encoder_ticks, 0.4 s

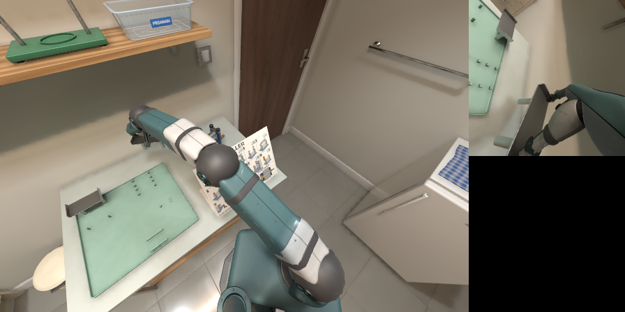R joints -63 55 47 32 -43, 437 704 273, 48 4 -87, -10 100 0, 67, tips 23 -11 123, 23 106 124, 6 35 76. Torso joints 660. Base. Camera 13 190 803, 59 13 -80, 21 -98 0
1335,2679,2585,2409,1560,67,23,-11,123,23,106,124,6,35,76,660,0,0,2048

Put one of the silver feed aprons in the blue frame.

1335,2677,2589,2407,1559,96,21,-36,110,24,128,112,6,35,76,660,0,0,1884
